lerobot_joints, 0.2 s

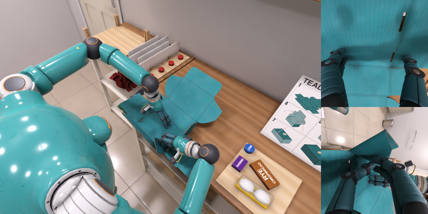R joints 23 33 -3 108 96 -93 -68, 361 -123 907, -13 86 -49, -18 47 87, 0, tips 0 -6 145, 12 2 146, -12 3 146. L joints 96 35 -88 96 84 -73 -10, 452 12 877, 10 -1 -99, 5 100 -1, 126, tips 0 75 145, 12 -75 146, -12 -74 146. Torso joints 478. Base. Camera 74 -447 1646, 42 49 -76, 72 -69 -4
{"right_j1.pos": 22.8, "right_j2.pos": 32.9, "right_j3.pos": -3.3, "right_j4.pos": 108.2, "right_j5.pos": 95.7, "right_j6.pos": -92.8, "right_j7.pos": -68.3, "right_grip.pos": 0, "right_thumb_x.pos": 0.0, "right_thumb_y.pos": -6.0, "right_thumb_z.pos": 144.7, "right_index_x.pos": 11.5, "right_index_y.pos": 2.3, "right_index_z.pos": 145.6, "right_middle_x.pos": -11.5, "right_middle_y.pos": 2.6, "right_middle_z.pos": 146.0, "left_j1.pos": 95.7, "left_j2.pos": 34.7, "left_j3.pos": -88.4, "left_j4.pos": 95.8, "left_j5.pos": 83.8, "left_j6.pos": -72.6, "left_j7.pos": -10.5, "left_grip.pos": 100, "left_thumb_x.pos": 0.0, "left_thumb_y.pos": 75.4, "left_thumb_z.pos": 145.1, "left_index_x.pos": 11.5, "left_index_y.pos": -74.6, "left_index_z.pos": 146.2, "left_middle_x.pos": -11.5, "left_middle_y.pos": -74.4, "left_middle_z.pos": 146.5, "t1.pos": 478.2, "forward.pos": 0.0, "left.pos": 0.0, "turn_left.pos": 0.0}

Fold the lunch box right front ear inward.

{"right_j1.pos": 23.8, "right_j2.pos": 32.4, "right_j3.pos": -5.1, "right_j4.pos": 108.5, "right_j5.pos": 95.8, "right_j6.pos": -93.8, "right_j7.pos": -69.8, "right_grip.pos": 0, "right_thumb_x.pos": 0.0, "right_thumb_y.pos": -5.1, "right_thumb_z.pos": 144.3, "right_index_x.pos": 11.5, "right_index_y.pos": 1.2, "right_index_z.pos": 145.1, "right_middle_x.pos": -11.5, "right_middle_y.pos": 1.1, "right_middle_z.pos": 146.0, "left_j1.pos": 95.7, "left_j2.pos": 34.2, "left_j3.pos": -89.0, "left_j4.pos": 95.7, "left_j5.pos": 83.3, "left_j6.pos": -73.0, "left_j7.pos": -10.4, "left_grip.pos": 93, "left_thumb_x.pos": 0.0, "left_thumb_y.pos": 71.5, "left_thumb_z.pos": 147.0, "left_index_x.pos": 11.5, "left_index_y.pos": -64.4, "left_index_z.pos": 150.1, "left_middle_x.pos": -11.5, "left_middle_y.pos": -73.6, "left_middle_z.pos": 146.1, "t1.pos": 477.8, "forward.pos": 0.0, "left.pos": -0.1, "turn_left.pos": 0.0}
